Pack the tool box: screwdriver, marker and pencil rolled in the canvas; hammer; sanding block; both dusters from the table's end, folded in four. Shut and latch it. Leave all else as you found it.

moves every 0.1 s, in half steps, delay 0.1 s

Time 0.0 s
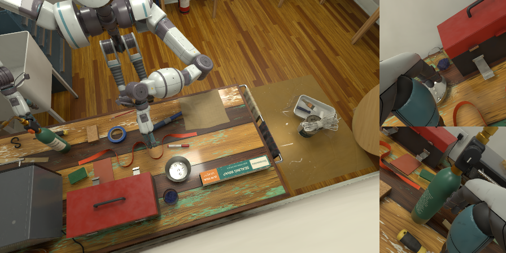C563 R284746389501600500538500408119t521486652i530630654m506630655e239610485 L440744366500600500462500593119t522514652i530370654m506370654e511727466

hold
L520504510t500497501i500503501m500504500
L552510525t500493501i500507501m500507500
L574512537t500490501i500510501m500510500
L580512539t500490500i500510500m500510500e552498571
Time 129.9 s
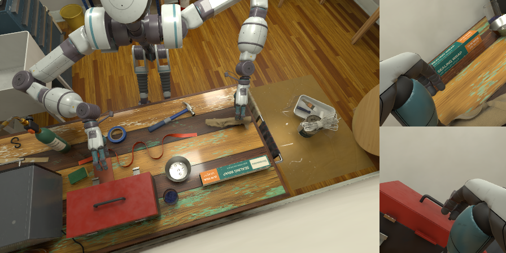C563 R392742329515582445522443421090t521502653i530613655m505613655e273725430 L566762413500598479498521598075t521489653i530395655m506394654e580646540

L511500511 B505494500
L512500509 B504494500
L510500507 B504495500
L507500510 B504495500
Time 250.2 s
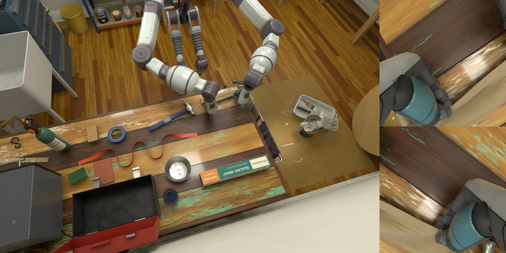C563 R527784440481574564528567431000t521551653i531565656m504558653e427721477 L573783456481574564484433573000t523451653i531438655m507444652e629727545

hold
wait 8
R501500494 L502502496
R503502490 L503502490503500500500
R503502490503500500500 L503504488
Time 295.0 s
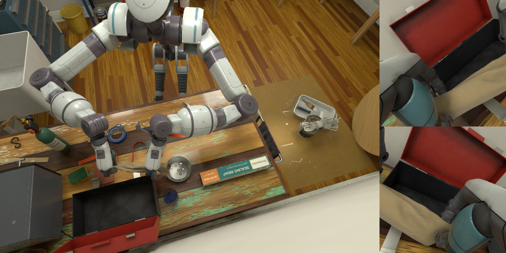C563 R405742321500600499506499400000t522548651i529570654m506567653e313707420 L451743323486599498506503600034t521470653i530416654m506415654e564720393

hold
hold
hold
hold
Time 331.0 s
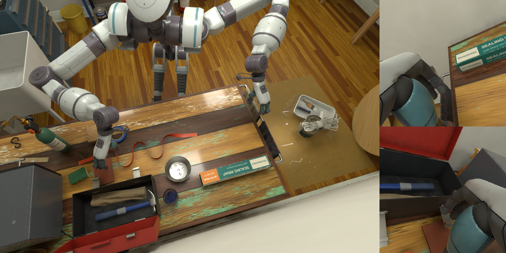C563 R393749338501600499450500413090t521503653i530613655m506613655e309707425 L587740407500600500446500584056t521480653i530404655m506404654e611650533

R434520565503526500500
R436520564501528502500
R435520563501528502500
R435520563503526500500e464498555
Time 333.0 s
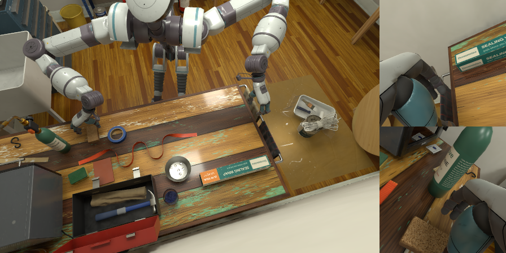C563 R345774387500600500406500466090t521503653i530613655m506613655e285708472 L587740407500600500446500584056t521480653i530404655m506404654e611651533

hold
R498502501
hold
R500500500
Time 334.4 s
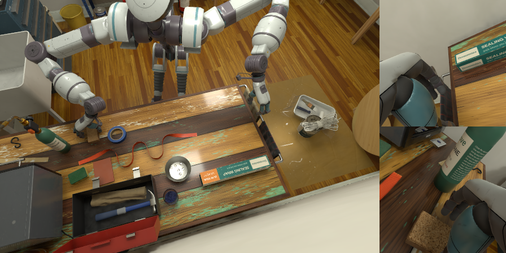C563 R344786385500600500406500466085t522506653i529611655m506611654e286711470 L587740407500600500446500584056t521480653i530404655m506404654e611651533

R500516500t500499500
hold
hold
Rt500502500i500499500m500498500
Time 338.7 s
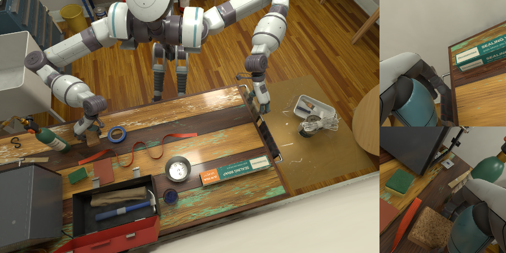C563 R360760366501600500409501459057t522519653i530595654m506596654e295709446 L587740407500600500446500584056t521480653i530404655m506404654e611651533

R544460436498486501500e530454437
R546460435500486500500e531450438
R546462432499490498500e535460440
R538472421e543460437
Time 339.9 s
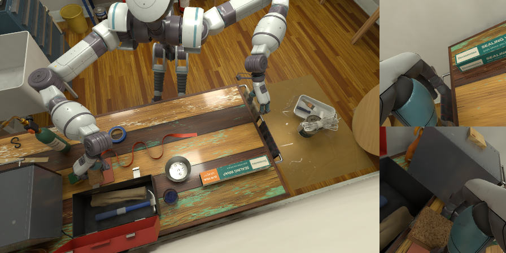C563 R382745309501600501408501460057t522519653i530595654m506596654e331693403 L586739407500600500446500584056t521480653i530404655m506404654e611651533

R501506426496508501500
R495510434497508500500e550498470
R493510435497508500500
R495510434497508500500
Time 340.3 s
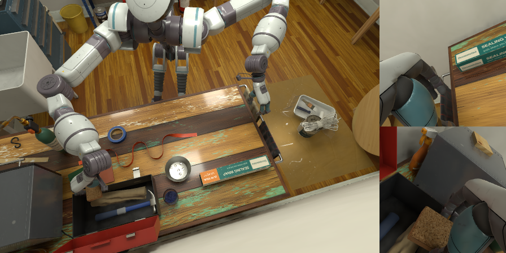C563 R382746293500600501406501466057t522519653i530595654m506596654e343693395 L586740407500600500446500584056t521480653i530404655m506404654e611651533

R496512432498508501500
R495510431498508501500
R495510438497508502500
R496508462497506502500
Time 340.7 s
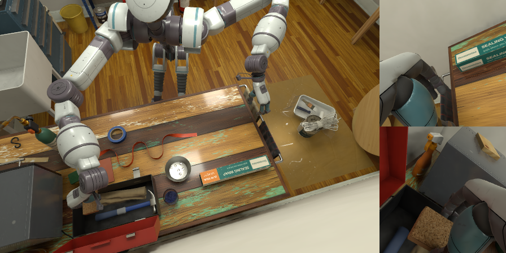C563 R382748278501600501404501472057t522519653i530595654m506596654e359694389 L587740407500600500446500584056t521480653i530404655m506404654e611651533

R499504488
hold
R498500501497500500500
R500506500
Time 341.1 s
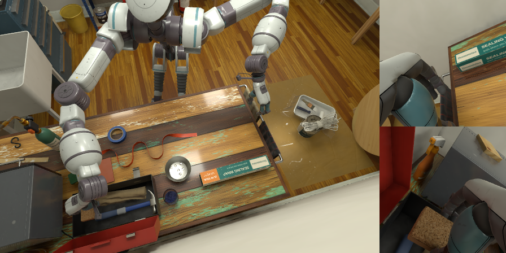C563 R381748275500600500404500473057t522519653i530595654m506596654e360694388 L586740407500600500446500584056t521480653i530404655m506404654e611651533

R502532499e503510498
R504560499e504524502
R506574501t500518497m501492498e507534500
R506574501e508536501
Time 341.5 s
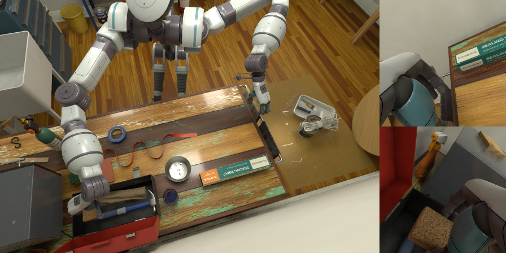C563 R382757275500600500404500473057t522519653i530595654m506596654e361699388 L587740407500600500446500584056t521480653i530404655m506404654e611651533

R507572502e510534500
R507568502
R504550502
R500526500
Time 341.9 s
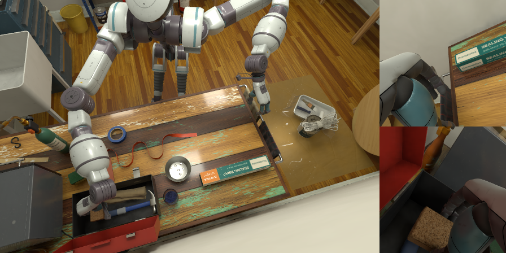C563 R383772275500600500404500473057t521518653i530595654m506596654e364705388 L587740407500600500446500584056t521480653i530404655m506404654e611650533

R500516500
R501518502
R501518502
R500516500
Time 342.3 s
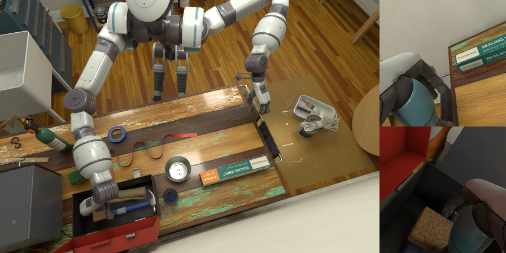C563 R384776275500600500404500473057t521518653i530595654m506596654e364708388 L587740407500600500446500584056t521480653i530404655m506404654e611650533

R502516499
R503516500
hold
hold
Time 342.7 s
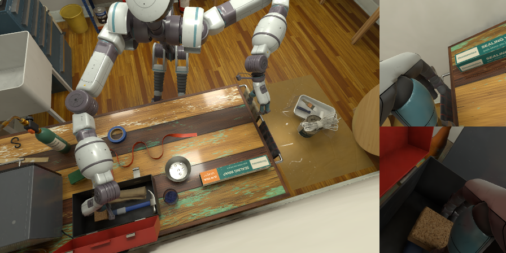C563 R384780275500600500404500473057t521518653i530595654m506596654e365709388 L587740407500600500446500584056t521480653i530404655m506404654e611650533

R500500500
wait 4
Rt501510499i500494499m500496499
Rt500499500i500499500m500499500
Ri500501500m500501500
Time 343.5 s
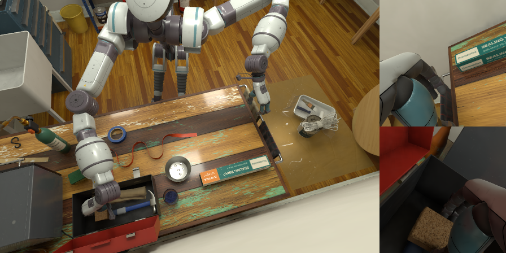C563 R384780275500600500404500473058t522517653i530595654m506596654e365709388 L587740407500600500446500584056t521480653i530404655m506404654e611650533

hold
Rt500501500i500501500m500502500
Rt500499500i500501500
Rt500496500i500506500m500505500
Rt500492500i500510500m500508500
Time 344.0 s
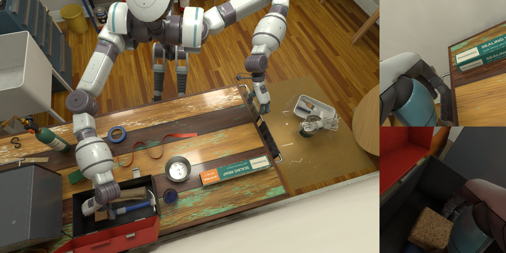C563 R384780275500600500404500473062t521515653i530597654m506598654e365709388 L587740407500600500446500584056t521480653i530404655m506404654e611650533

Rm500508500
Rt500497500
hold
hold
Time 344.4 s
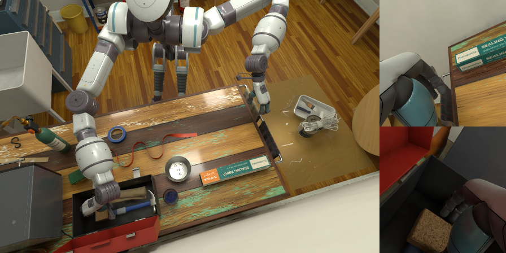C563 R384780275500600500404500473078t521509653i530607654m506607654e365709388 L587740407500600500446500584056t521480653i530404655m506404654e611650533

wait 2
R500490500
R500470500
R503456500
R503452500e493470498
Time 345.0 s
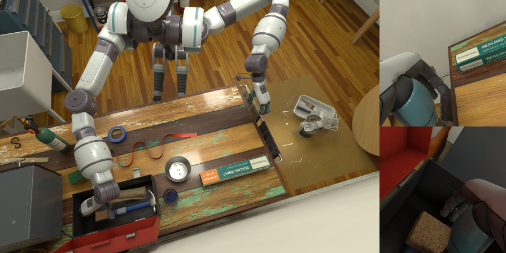C563 R384774275500600499404500473078t521509653i530607654m506607654e364707388 L586740407500600500446500584056t521480653i530404655m506404654e611650533

R505446504502496499500
R512438509502490499500
R515434513500486500500
R518432514500484500500
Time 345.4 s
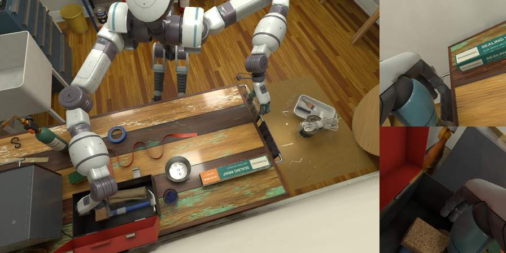C563 R386762277500600499406500467078t521509653i530607654m506607654e359700389 L587740407500600500446500584056t521480653i530404655m506404654e611650533

R518432514500484500500e474464505
R520432513502486499500e478462507
R513448510503490500500e485472507
R506474505
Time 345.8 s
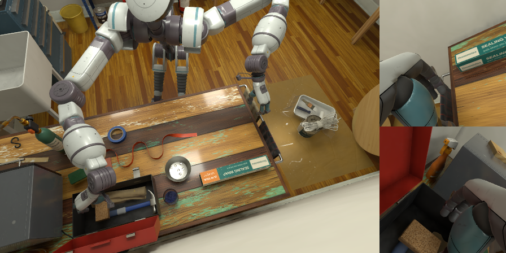C563 R390747280500600500409500458078t521509653i530607654m506607654e354693390 L587740407500600500446500584056t521480653i530404655m506404654e611651533

R503496500500498500500
hold
hold
R510494533502488499500t500505500i500496500m500497500 L483500475500514500500t500497500i500503500m500503500
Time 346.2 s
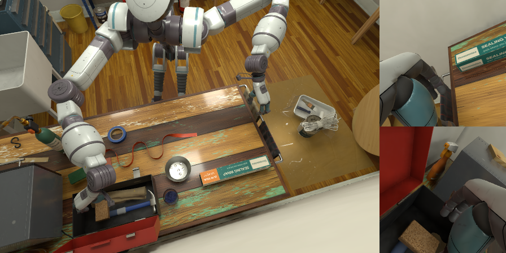C563 R390747280500600500410500457078t521509653i530607654m506607654e354693390 L586740407500600500446500584056t521480653i530404655m506404654e611651533

R521488564502474499500t500507500i500494500m500495500 L465500448500528500500i500502500m500501500
R524486577500468500500e424492536 L455500438500532500500t500499500i500501500m500501500
R526488576500468500500t500505500i500495500m500495500e431490535 L457500440500532500500t500499500i500501500
R526486576502468499500t500501500i500499500m500499500e438494535 L458500439500532500500t500496500i500503500m500502500
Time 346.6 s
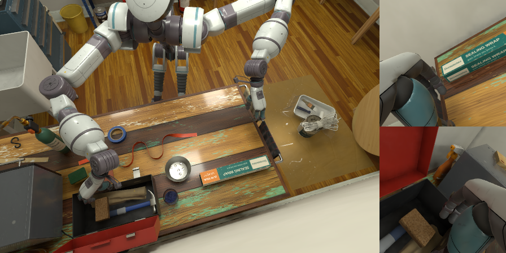C563 R395744295499600499421499439065t521516653i530600654m506601654e339692398 L578740395500600500466500594052t521478653i530406655m506405654e616655521

R527486578503468498500t500507500i500495500m500498500e442496537 L460500438498532501500t500499500i500501500m500501500
R527484578502468499500t500501500i500499500m500498500e447494536 L458500439498534501500
R526490573502468499500t500504500i500497500e453496534 L458502442500534500500
R527494558502468499500t500499500 L459502440500532500500
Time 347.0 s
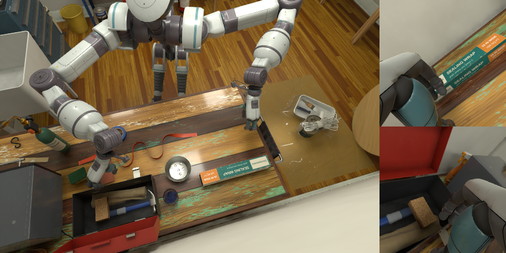C563 R401741311499600499438499422059t521519653i530598655m506599654e327691405 L569740382500600501491499600050t521477653i530407655m506407654e621663507

R530496540502468499500t500503500i500496500m500496500 L458500439498532501500e516550435
R532502531504468499500t500503500m500495500 L458502439498532501500
R530500530502468499500t500501500i500499500m499500500 L458500439500532500500
R529498528502470499500t500507499i500495499m500498499 L452500444500530500500
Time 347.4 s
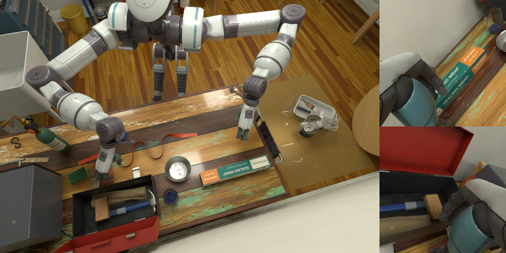C563 R408741319499600499459499409053t522522653i530594655m506595654e323691409 L560740368500600501515499599050t521477653i530407655m506407654e624674492

R529498531502470499500t499500500i500499500m500498500e481496515 L442500451498530501500
R529498531502468499500t500502500i500498500m500498500e485496514 L441500452498530501500
R529498531502468499500t500498501i500502501e485500514 L441500452500528500500
R530498530500468497500i500501500e487500513 L442500451500528500500
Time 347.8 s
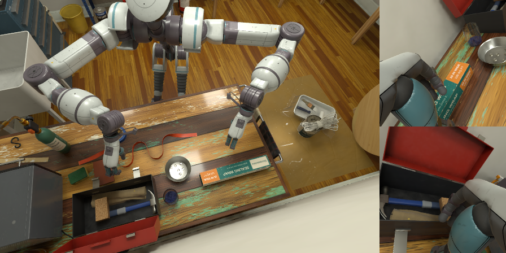C563 R414740326499600500481500402049t521524653i530592655m506594654e320691412 L547739358500600500537500593050t521477653i530407655m506407654e624687475

R530502530500468497500t500499500e487504513 L439504453500530500500
R530498530500468500500e484502512 L441498452498530501500
R529498531500468500500e486502511 L441500452498528501500
R529500531502468499500e490502510 L441500452500528500500
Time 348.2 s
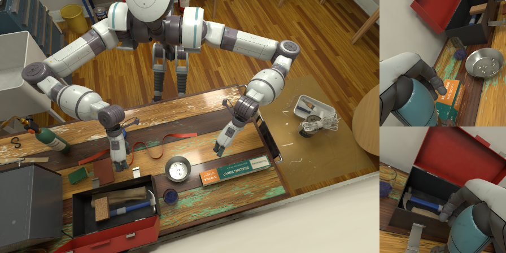C563 R421740332499600500506500400050t521523653i530593654m506594654e317691414 L534740347500600500557500582050t521477653i530407655m506407654e619700457

R530496530500470497500e490500510 L441498452500530500500
R529500531502470499500 L441502452500530500500
R529502531502468499500 L441504452500528500500
R529496528502468499500 L442498451498528501500
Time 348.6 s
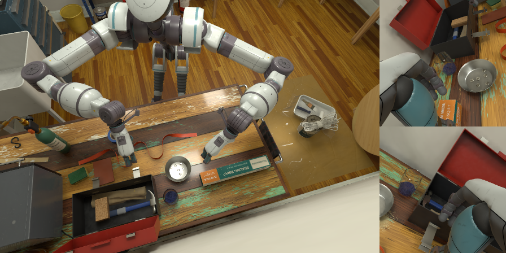C563 R428740339499600500529500404050t521523653i530593654m506594654e316692416 L521740337500600500574500568050t521477653i530407655m506407654e610709439

R526500528502470499500 L446500456498526501500e457520430
R516500518500482497500 L465500474500516500500e472510456
L488498491499506498500
R501498502500500500500
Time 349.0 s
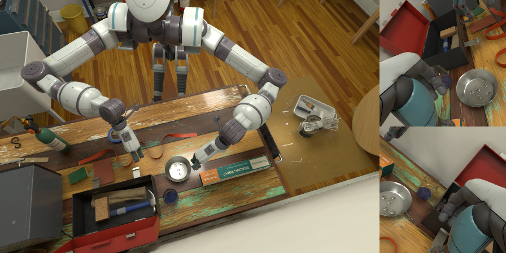C563 R431740343500600500543500409050t521523653i530593654m506594654e315692416 L513740331500600500582500557050t521477653i530407655m506407654e604713429

hold
hold
hold
R497502500
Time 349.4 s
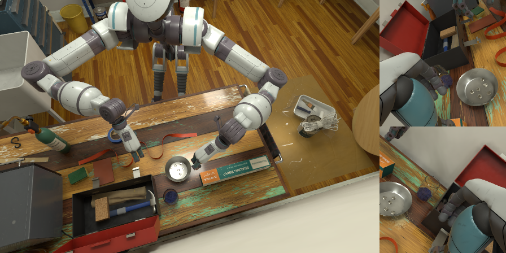C563 R432739343500600500542500409050t521523653i530593654m506594654e315692416 L513740331500600500582500557050t521477653i530407655m506407654e604713429

hold
hold
R500500500
hold
hold
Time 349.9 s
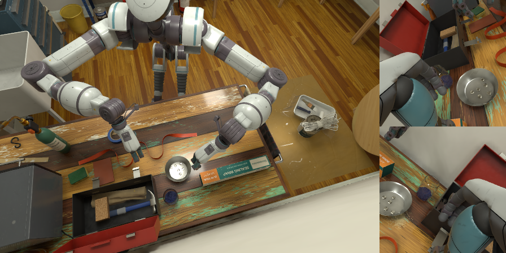C563 R431740343500600500542500409050t521523653i530593654m506594654e315692416 L513740331500600500582500558050t521477653i530407655m506407654e604713429

B499501501
B497504502
B495507504
B493511507
B490515510
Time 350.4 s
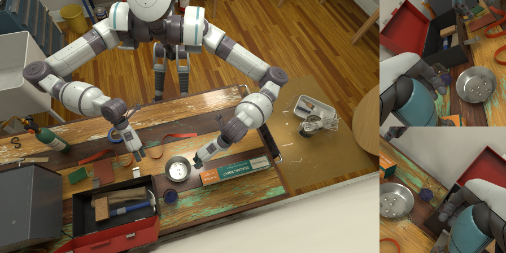C563 R436740344500600500544500410050t521523653i530593654m506594654e319692416 L518740333501600500581500559050t521477653i530407655m506407654e608713433

B488519512
B486522514
B483525516
B481528518
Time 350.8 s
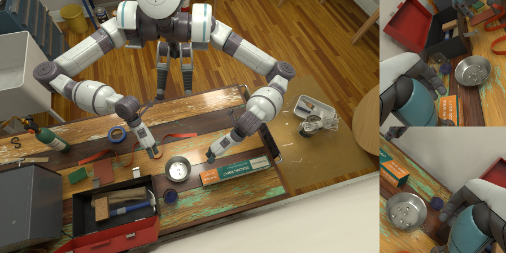C563 R453740349500600500547500412050t521523653i530593654m506594654e333692416 L536740341501600500579500562050t521477653i530407655m506407654e621713445

B480530520
B478532521
B477534522
B476536523
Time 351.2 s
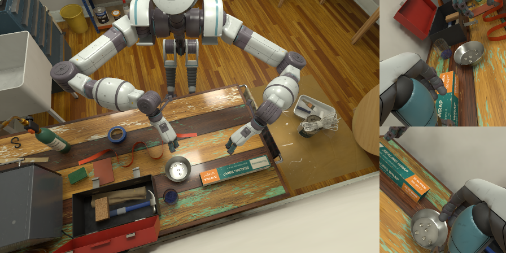C563 R479740358500600500553500415050t521523653i530593654m506594654e355692417 L561740356500600500574500567050t521477653i530407655m506407654e640713464

B475537524
B474537524
B474537524
B474538524
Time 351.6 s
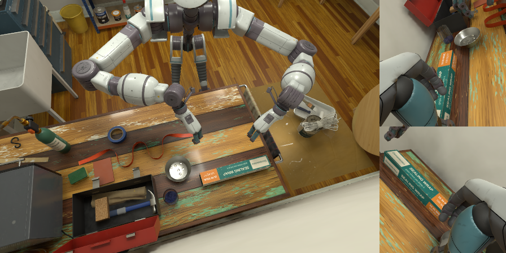C563 R507740370500600500559500419050t521523653i530593654m506594654e379692420 L590740374500600500569500572050t521477653i530407655m506407654e660713488

B475537524
B476536524
B476535523
B477534522
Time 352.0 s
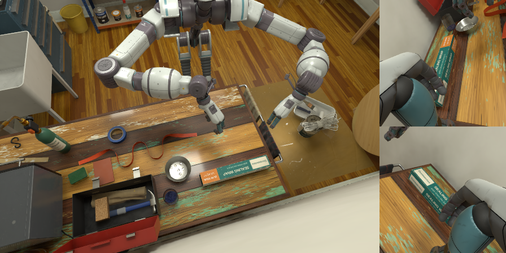C563 R535740384500600500565500424050t521523653i530593654m506594654e403692425 L617740394500600500564500577050t521477653i530407655m506407654e679713513

B479532521
B480529519
B482527517
B484524515
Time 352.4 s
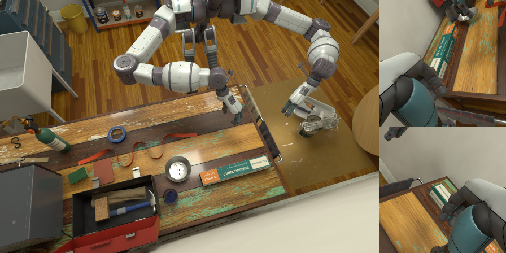C563 R556740397500600500569500428050t521523653i530593654m506594654e422692430 L637740412500600500559500580050t521477653i530407655m506407654e692713534

B486520513
B489517511
B491514509
B493510507
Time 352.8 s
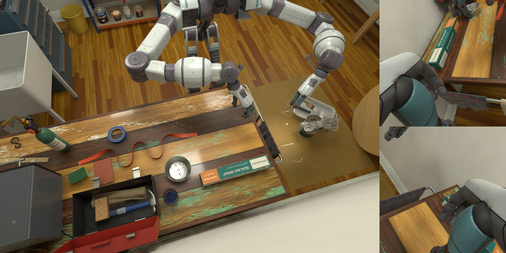C563 R568740405500600500571500430050t521523653i530593654m506594654e434692433 L649739423500600500556500583050t521477653i530407655m506407654e700713547

B496506504
hold
hold
hold
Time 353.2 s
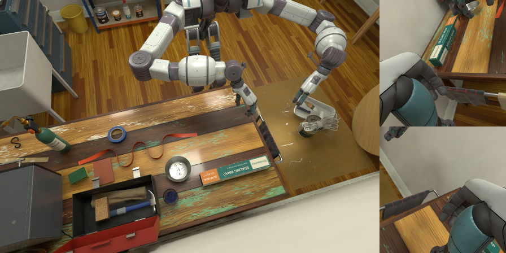C563 R571740407500600500572500430050t521523653i530593654m506594654e436692434 L651739425500600500556500583050t521477653i530407655m506407654e701713549

hold
L501500502
hold
hold
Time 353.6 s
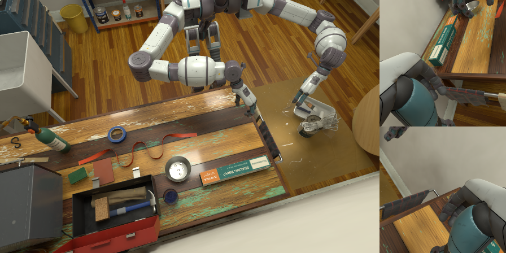C563 R571740407500600500572500430050t521523653i530593654m506594654e436692434 L651740425500600500556500583050t521477653i530407655m506407654e701713549

hold
R521512504499490506500t500502500i500499500m500499500 L496520475494510505500t500499500i500502500m500502500
R543522507497480510500m500500501 L494540452489520511500t500498500i500501500m500501500
R553528507497478512500t501507499i500496500m500498500 L495552441487522515500t500494500i500503500m500502500
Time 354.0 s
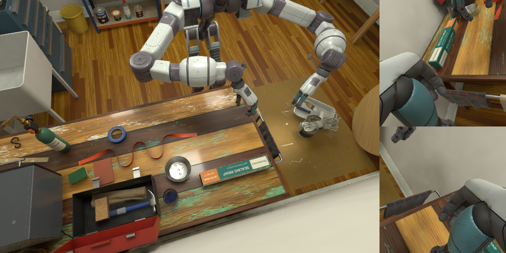C563 R574742408496600499577502436048t521524653i530592654m506593654e441693432 L650743420496600496562505578048t521476653i530408655m506408654e699716546

R553528507497478512500t500501500i500498500m500497500 L497550440485522514500t500499500i500501500m500500501
R552526508497476512500t500504500i500497500e561496481 L495548444485522514500t500497500i500503500m500502500
R549526511496476511500t500498500i500501500m500499500e558494483 L493546445485522514500t500501500i501500500m500501500
R549526511496478511500t500498500 L493548445485522514500t500501500i500499500
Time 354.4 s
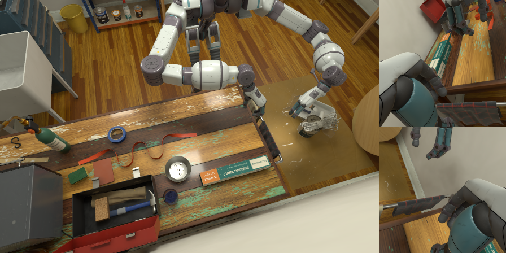C563 R585748409487599495586508450042t522528653i530589654m506591654e454692428 L648754407484598487573520565043t521473653i530410655m506409655e694726537

R550526510497478512500 L493550442484522512500i500499500
R552526508497478512500 L493554442483522511500
R550526510496476511500 L493556442481520512500
R549526511496476511500 L492560443482518509500e453540442
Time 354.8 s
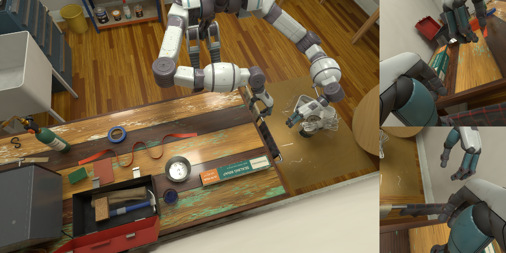C563 R596754411479597490592516465045t521525653i530591654m506591654e468693425 L646765394471594479580535549045t521474653i530409655m506409655e684737525

R549528511497478512500 L493560442482518509500e450532438
R548534506500480513500 L493558442482520509500
R546540505500482513500e569502498 L495560441482518509500
R545542503501482514500 L495562441482518509500
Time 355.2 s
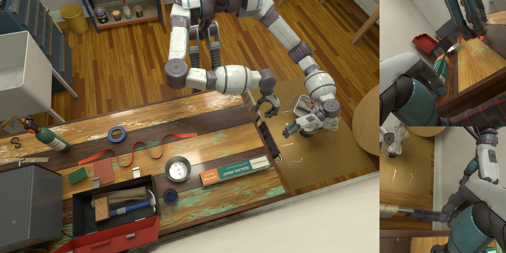C563 R606761412472595485595525480045t521525653i530591654m506591654e483694424 L644778381460587472582548531045t521474653i530409655m506409655e672743510

R544542504501482514500 L494556446483518508500
R545542506501482514500 L493532468490510503500
R545544506501482514500 L497510490
R546542508501482514500 L504498502
